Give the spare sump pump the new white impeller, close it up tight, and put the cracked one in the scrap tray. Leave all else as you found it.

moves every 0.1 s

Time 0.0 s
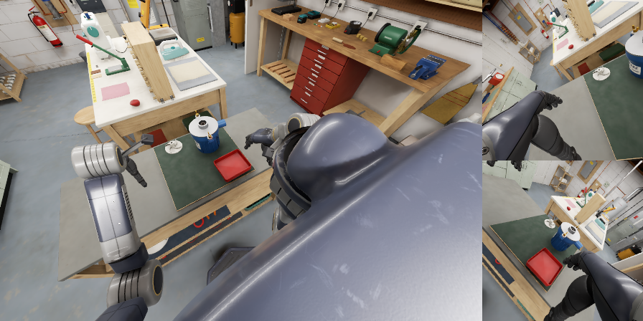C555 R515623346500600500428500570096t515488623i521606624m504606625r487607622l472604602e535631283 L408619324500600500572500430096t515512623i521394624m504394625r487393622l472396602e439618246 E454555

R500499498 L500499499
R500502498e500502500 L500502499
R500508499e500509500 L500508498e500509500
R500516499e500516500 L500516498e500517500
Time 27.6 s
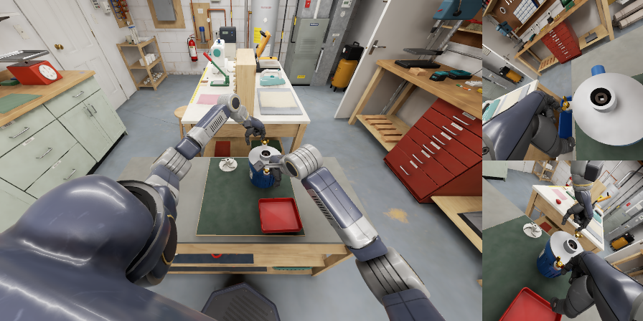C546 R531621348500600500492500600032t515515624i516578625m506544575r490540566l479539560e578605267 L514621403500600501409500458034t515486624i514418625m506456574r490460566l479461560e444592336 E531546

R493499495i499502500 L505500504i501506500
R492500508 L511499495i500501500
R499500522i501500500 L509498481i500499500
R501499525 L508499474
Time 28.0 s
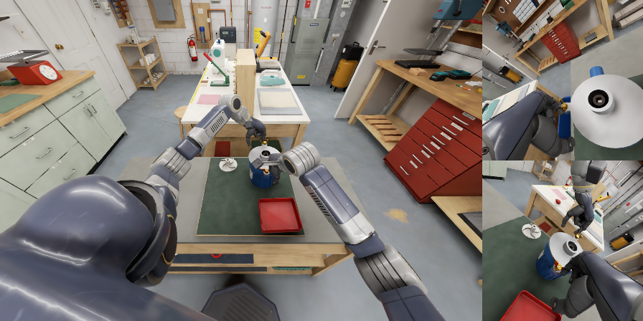C546 R529621352500600500492500600030t515515624i515575625m506544574r490540566l479539560e576603270 L516622401500600500409500458031t515486624i514422625m506456574r490460566l479461560e444592336 E531546

R501499520i500505500 L508499476i501498500
R504500505i499506500 L501500489
R504500491i499504500 L495500504500500500500
R493500490i500501500 L505499509
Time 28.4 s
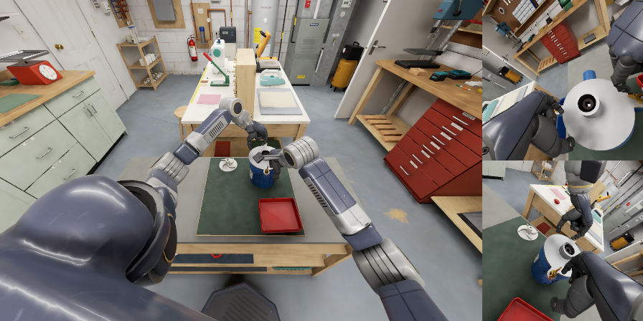C546 R530621355500600500492500600033t515515624i515580625m506544575r490540566l479539560e576602271 L517622397500600500409500458032t515486624i515420625m506456574r490460566l479461560e443595334 E531546

R478498496i500499500 L521498507
R474499499e488493510 L526498507
R477499500i501498500 L522499506
R491499502i502497500 L508499498i499494500
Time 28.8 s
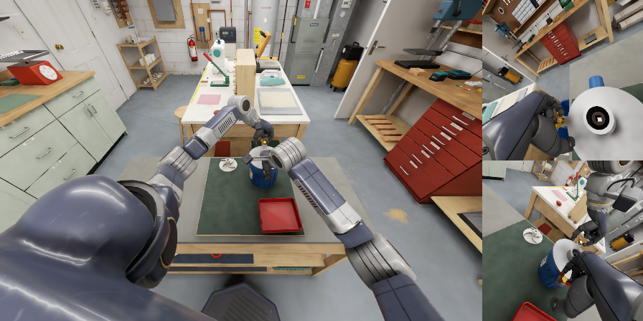C546 R521621355500600500493500600033t515515624i514582625m506544575r490540566l479539560e571600274 L526622400500600500409500459031t515486624i516423625m506456574r490460566l479461560e450591337 E531546

R506499502i502496500 L494499492i499495500
R509499491 L489499502i499499500
R502499478i500499500 L492499517i500501500
R500500472i499498500 L493498523
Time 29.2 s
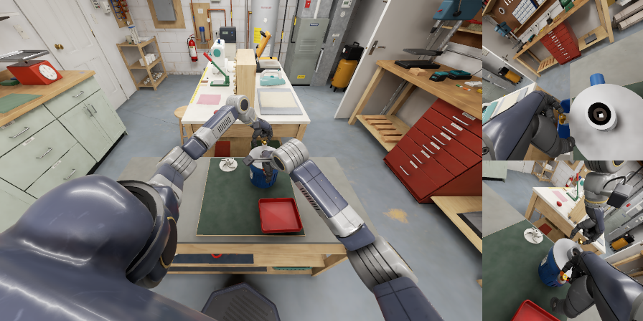C546 R523621352500600500492500600034t515514624i515584625m506544575r490540566l479539560e573602272 L523622402500600500409500459033t515485624i516420625m506456574r490460566l479461560e450591337 E531546

R501500474 L493499520
R497500489i500492500 L500499506i499502500e504492504
R496499505i500494500 L505498493
R507499507i500499500 L496498489i500502500
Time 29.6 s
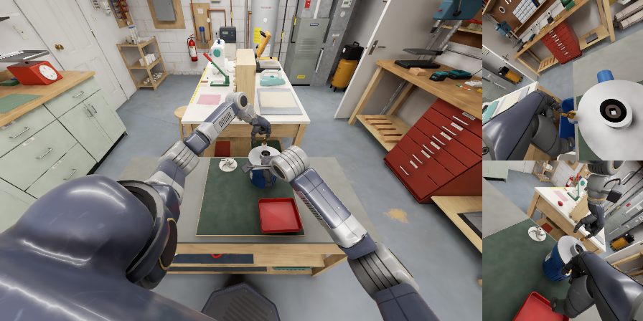C546 R522621348500600500492500600031t515514624i515578625m506544575r490540566l479539560e573604270 L523621406500600500409500459032t515486624i515421625m506456574r490460566l479461560e451588339 E531546

R521499500i500501500 L482500490
R527499497i500502500 L476499490i500502500
R525499498i499502500 L477499490
R509499496i498503500e507500497 L490500498i501507500
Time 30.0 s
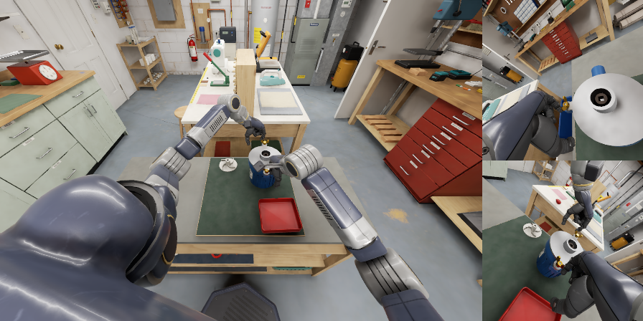C546 R531621348500600500492500600032t515515624i516578625m506544575r490540566l479539560e578605267 L514621403500600501409500458034t515486624i514417625m506456574r490460566l479461560e444592336 E531546

R493499495i499502500 L505500504i501506500
R492499508 L511499495i500501500
R499500522i500499500 L509499480
R501500525i500502500 L508499474i500498500
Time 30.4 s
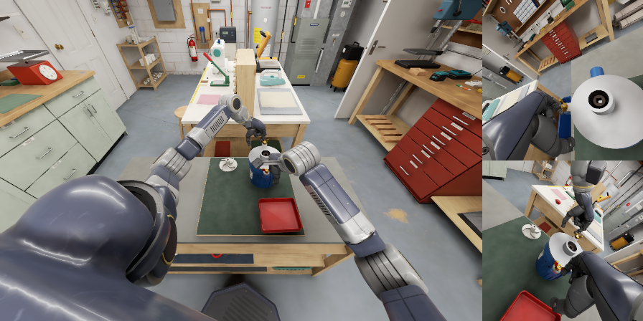C546 R529621352500600500492500600030t515515624i515575625m506544574r490540566l479539560e576602270 L517621401500600500409500458032t515486624i514422625m506456574r490460566l479461560e444593335 E531546

R501500520i500505500 L508499477i501499500
R503499504i500506500 L501500490
R504499490 L495500504i501499500
R493500490i500501500 L505498509e507490507
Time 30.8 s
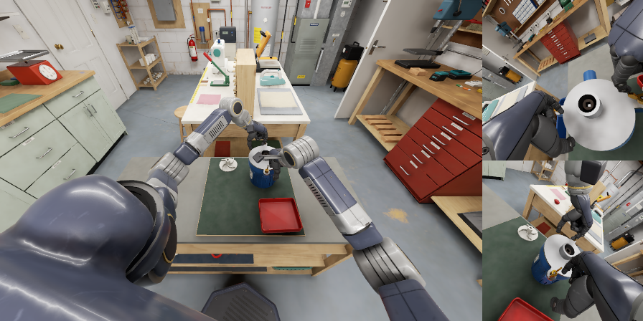C546 R530621355500600500492500600033t515515624i515581625m506544575r490540566l479539560e576601271 L517622397500600500409500458032t515486624i515421625m506456574r490460566l479461560e443595334 E531546

R479499497i500499500 L521497507
R474499499 L526499507
R477499499i501498500 L522500505
R491499502i502497500 L508500498i499493500
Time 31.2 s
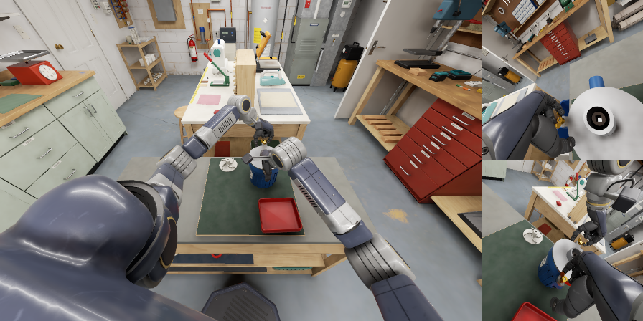C546 R521621355500600500493500600033t515514624i514582625m506544575r490540566l479539560e571600274 L526621400500600500409500459031t515486624i516423625m506456575r490460566l479461560e450591337 E531546

R506499502 L494499492i499495500
R508499491 L489498502i499499500
R502499478e509507491 L491498516i500501500
R500500472i500498500 L493498523
